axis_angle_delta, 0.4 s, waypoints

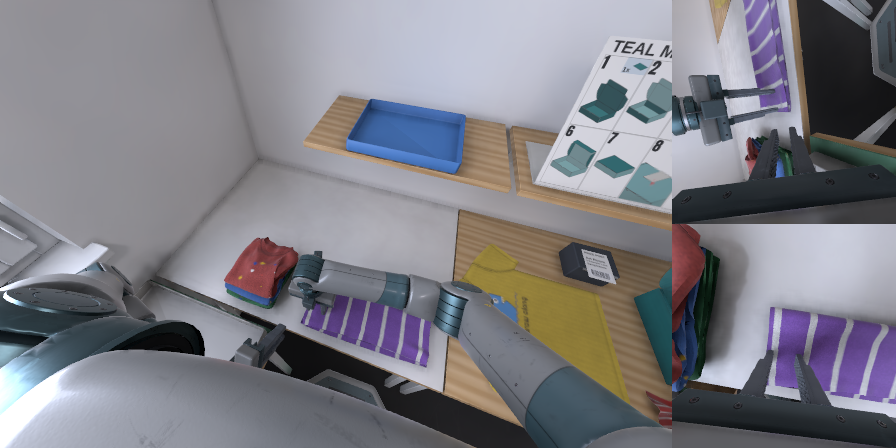R 364 170 801, 0 0 -100, 2 -100 0, 39. L 249 234 856, 79 -7 -61, -61 1 -79, 20. Base. Head 18 52. Camera 125 26 1599, 58 19 -79, 31 -95 0

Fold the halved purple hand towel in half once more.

right position: 0.0 0.0 -0.3; rotation: -0.33 0.94 0.02 0.5
left position: 0.0 0.0 0.0
base: 0.0 0.0 -0.1
